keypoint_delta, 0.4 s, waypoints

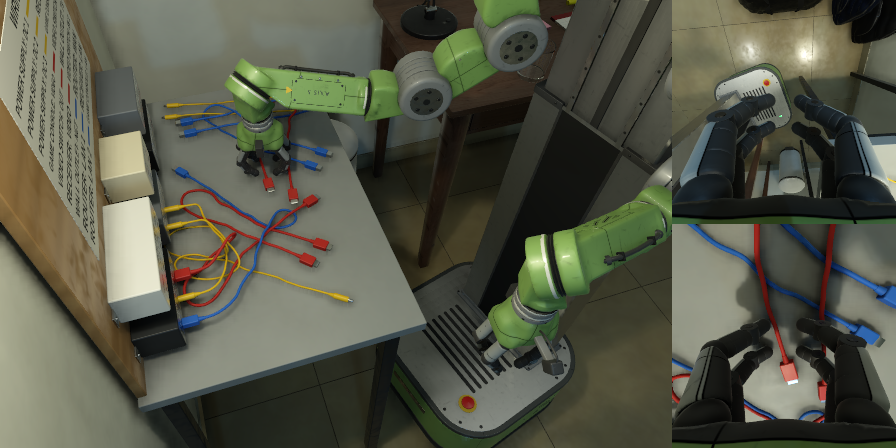R -150 822 829, -2 98 21, 100 0 6, 28, tips 18 -22 146, 18 22 146, -18 22 146, -18 -22 147. L 274 791 371, 0 100 0, -98 0 -20, 20, tips 18 18 147, 18 -18 147, -18 -18 147, -18 18 147. Base. Camera 841, 0 78 63, 100 0 0

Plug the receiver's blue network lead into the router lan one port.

R500481502496504480505504484t500500500i500500500m500500500r500500500 L500500500504500501495500499t500499500i500499501m500500500r500501500 B500500500
